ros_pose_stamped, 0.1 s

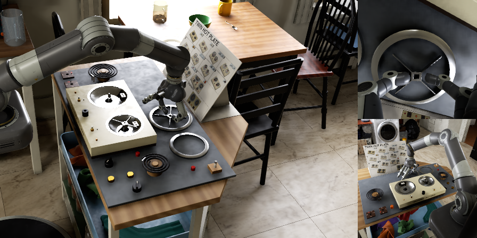R 722 -3 882, -1 3 -100, -29 96 3, 29, tips 0 -27 158, 30 124 157, 0 25 161, -30 125 157. Base. Camera -41 -1405 2050, 40 70 -59, 89 -45 8
pose: {position: {x: 0.7224, y: -0.0034, z: 0.8818}, orientation: {x: 0.146, y: -0.989, z: -0.017, w: 0.004}}
gripper: {position: 0.0288}
thumb: {thumb_x: 0.0000, thumb_y: -0.0268, thumb_z: 0.1579}
index: {index_x: 0.0303, index_y: 0.1242, index_z: 0.1572}
middle: {middle_x: 0.0000, middle_y: 0.0252, middle_z: 0.1607}
ring: {ring_x: -0.0303, ring_y: 0.1246, ring_z: 0.1568}
base: {forward: 0.0000, left: 0.0000, turn_left: 0.000}

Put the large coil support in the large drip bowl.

pose: {position: {x: 0.7227, y: -0.0032, z: 0.8818}, orientation: {x: 0.146, y: -0.989, z: -0.017, w: 0.003}}
gripper: {position: 0.0267}
thumb: {thumb_x: 0.0000, thumb_y: -0.0249, thumb_z: 0.1579}
index: {index_x: 0.0303, index_y: 0.1241, index_z: 0.1573}
middle: {middle_x: 0.0000, middle_y: 0.0228, middle_z: 0.1601}
ring: {ring_x: -0.0303, ring_y: 0.1241, ring_z: 0.1573}
